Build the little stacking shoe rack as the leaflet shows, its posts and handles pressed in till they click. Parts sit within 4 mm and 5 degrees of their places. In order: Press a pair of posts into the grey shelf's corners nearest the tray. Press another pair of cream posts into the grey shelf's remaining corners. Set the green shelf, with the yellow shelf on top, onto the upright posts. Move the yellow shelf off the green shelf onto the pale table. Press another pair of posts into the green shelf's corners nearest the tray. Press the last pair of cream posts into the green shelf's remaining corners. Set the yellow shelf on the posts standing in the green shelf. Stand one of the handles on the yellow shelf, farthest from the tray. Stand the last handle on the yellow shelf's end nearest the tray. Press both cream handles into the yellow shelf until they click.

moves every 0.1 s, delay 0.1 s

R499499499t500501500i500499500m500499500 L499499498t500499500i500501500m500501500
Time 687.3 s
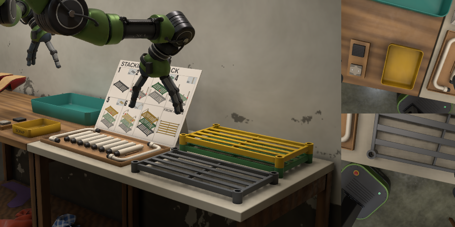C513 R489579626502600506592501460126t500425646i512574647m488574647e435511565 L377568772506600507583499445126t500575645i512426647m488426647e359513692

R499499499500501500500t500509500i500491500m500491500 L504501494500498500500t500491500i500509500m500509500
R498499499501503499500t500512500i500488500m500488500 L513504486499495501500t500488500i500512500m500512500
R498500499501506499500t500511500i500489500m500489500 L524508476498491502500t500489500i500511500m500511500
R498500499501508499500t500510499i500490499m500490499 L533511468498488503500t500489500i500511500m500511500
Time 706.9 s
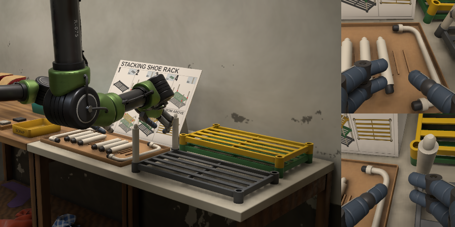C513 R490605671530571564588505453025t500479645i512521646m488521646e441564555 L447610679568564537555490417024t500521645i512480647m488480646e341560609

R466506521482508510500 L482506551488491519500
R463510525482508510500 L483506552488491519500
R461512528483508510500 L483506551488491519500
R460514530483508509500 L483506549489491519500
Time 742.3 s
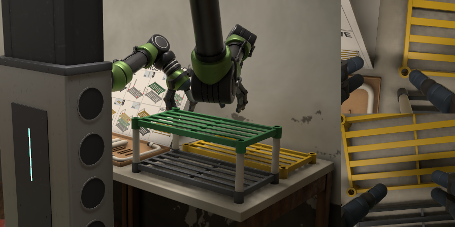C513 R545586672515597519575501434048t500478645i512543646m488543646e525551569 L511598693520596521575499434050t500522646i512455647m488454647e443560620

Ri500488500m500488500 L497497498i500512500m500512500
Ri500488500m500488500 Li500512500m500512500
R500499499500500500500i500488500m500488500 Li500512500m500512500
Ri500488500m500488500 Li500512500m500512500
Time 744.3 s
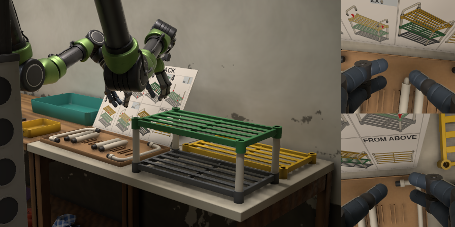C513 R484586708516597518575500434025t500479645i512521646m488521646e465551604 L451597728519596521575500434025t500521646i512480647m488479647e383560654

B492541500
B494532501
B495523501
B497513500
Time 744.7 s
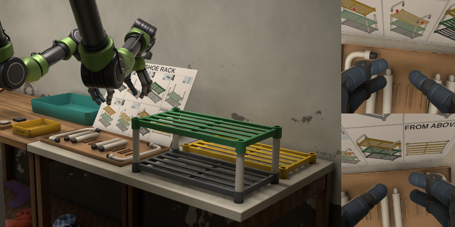C513 R472586715516597518575500434025t500479645i512521646m488521646e454551611 L438597735519596521575500434025t500521646i512480647m488479647e372560661

hold
hold
hold
hold
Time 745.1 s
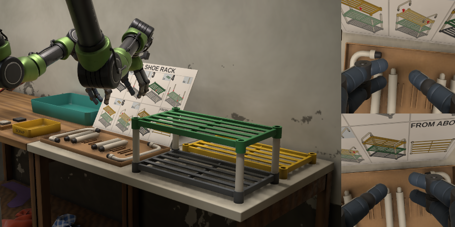C513 R471586715516597518575500434025t500479645i512521646m488521646e451551613 L438597735519596522575500434025t500521646i512480647m488479647e369560663

hold
hold
hold
hold
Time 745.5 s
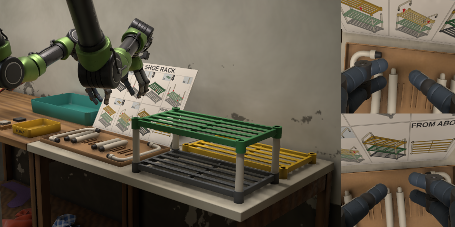C513 R470586716516597518575500434025t500479645i512521646m488521646e451551613 L437597736519596521575500434025t500521646i512480647m488479647e369560662

hold
R497509495498500502500t500501500i500499500m500499500 L498505496498500502500t500498499i500502499m500502499
R492519491496500504500t500509497i500493498m500493498 L495513494496499504500t500494498i500505499m500505499
R487532486493500506500t500504499i500497499m500497499 L492522491493499506500t500497499i500503499m500502499
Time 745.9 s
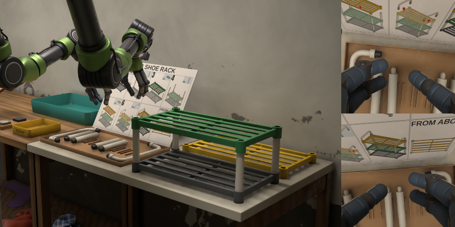C513 R470587715515597517575500434024t500479645i512520646m488520646e451551613 L437598735518596520575500434023t500521645i512480646m488480646e369560663

R484541483491500507500t500512496i500490497m500490497 L490529489491499508500t500493498i500505499m500505499
R483547481490500509500t500500501i500499500m500499500 L489532488489499509500t500502501i500499500m500499500
R482549479490500509500t500495502i500503501m500503501 L488534487489498509500i500498501m500499501
R482550479489500510500i500505502 L488534487489498509500
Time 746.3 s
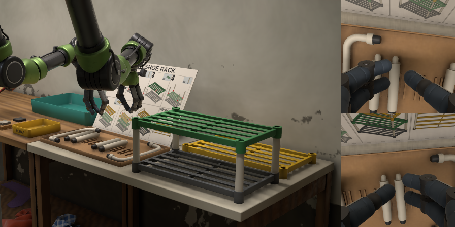C513 R464601710506600507575500434010t500487643i512514645m488514645e450552611 L433608732509599510576500435016t500517644i512484646m488483646e370560664

R481549479489500509500 L488534488489498509500
R484545482491500508500 L490532490491499508500
R487539486493500506500 L492528492494499506500
R492530491496500504500 L495522494
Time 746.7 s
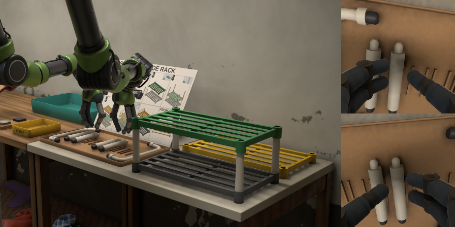C513 R457620703495600494575500434021t500480645i512518646m488519646e450552612 L429621728498600497577500437021t500519645i512482647m488481647e371559666

R496521495 L498516497
R499514497 L499511498499500500500
R500511499 L500509499
R500509499 L500508499500500500500
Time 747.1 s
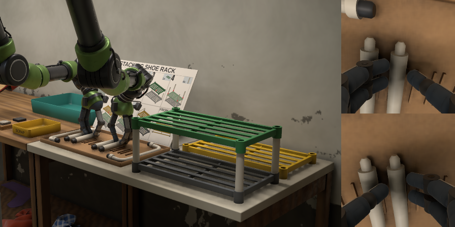C513 R456626702493599492575500434021t500480645i512518646m488519646e451551613 L428626727497600496578500437021t500519645i512482647m488481647e372559667

R500507499 L500507499
L500506499
R500503499t500499501 Li500497501
Li500496501m500499500
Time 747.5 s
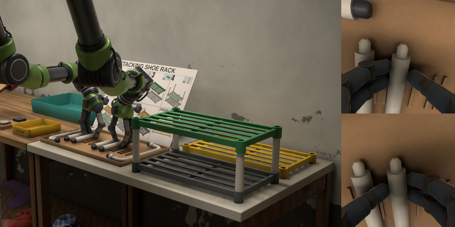C513 R457628702493599493575500434020t500481645i512518646m488519646e451551613 L429627727496600497577501437019t500519645i512484646m488482647e372558667

Rt500498501
Li500495501
Rt500497501 Lm500498500
Rt500499500i500495500m500496500 Lt500496500i500497501m500504500
R499503499 L498505500
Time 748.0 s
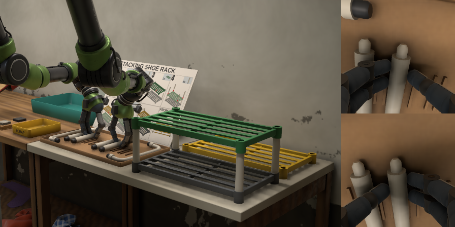C513 R457628702493599493575501434020t500482645i512518646m488519646e451551613 L429627727496600497578501437020t500519645i512484646m488482646e372558667

Ri500499500 Lt500496500i500498501
R499504499t500505499i500496499m500497499 L498506500t500489495i500508497m500509496
R499501499t500519492i500485494m500487495 L499504500t500476487i500517493m500519491
R499497499t500530484i500476489m500477490 L499499499t500472484i500520491m500522489
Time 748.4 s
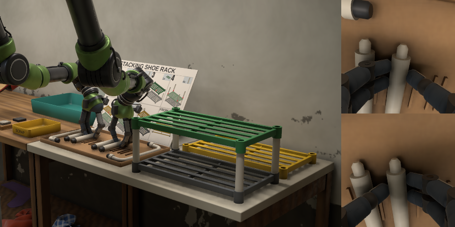C513 R457628702493600493575500434017t500483645i512516646m488517646e451550614 L428627727496600497578501437015t500516644i512485645m488483646e372558667

R499488499t500532481i500473487m500474487 L499490498t500471483i500522490m500525488
R500477499501499500500i500473487m500473487 L499479497499501499500t500471483i500525489m500527487
R502470498504498498500t500529483 L500466492501502496500i500525488
R504468495509497496500i500472487 L501457483503503492500i500526488m500527487
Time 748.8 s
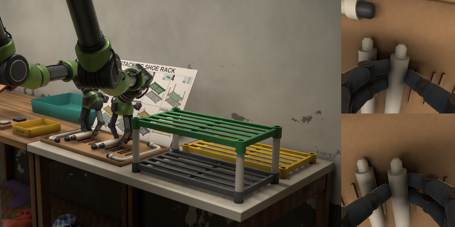C513 R457622702494600494576501435014t500485643i512516646m488517646e450552611 L428622727497600497577500436014t500515643i512484645m488483646e371559666

R507474492514496494500 L502454471506505488500
R509481491518494493500 L503456463508507484500
R511488491519493492500 L504459457509508482500
R511491492520493492500 L504461455509509480500
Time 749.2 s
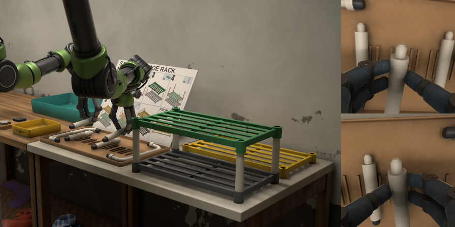C513 R459615700500600509579505439014t500485643i512516646m488517646e448556603 L429609718511599504573494432014t500515643i512484645m488484646e366562657

R512490491520493492500 L505462454509509480500
R514488491521493492500 L507464454510509479500
R515485489521493491500 L509467453510509479500
R517482489521493491500 L510470453510509479500
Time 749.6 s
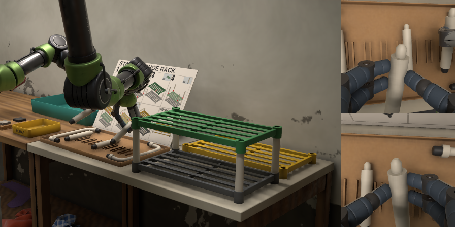C513 R464612698508594533585511448014t500485643i512516646m488517646e446561590 L432596703535593512563486423014t500515643i512484645m488484646e356564641

R518478488521494491500 L513474452510509480500
R520474488521493492500 L516477452510509480500
R521471487521493492500 L519481452510509479500
R523468486521493491500 L521484452510509479500
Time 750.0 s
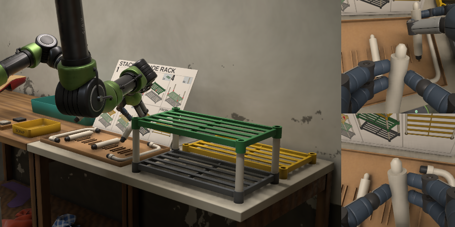C513 R470604695514582556590514458014t500485643i512516646m488517646e443563579 L437587687557580518551482416014t500515643i512484645m488484646e345562627

R525465485521493491500 L523486452510509479500
R526463484521493491500 L525485453510508479500
R527462484521493491500t500528484i500472486m500473486 L527483454510508479500
R528462483521493491500 L529481455510508479500
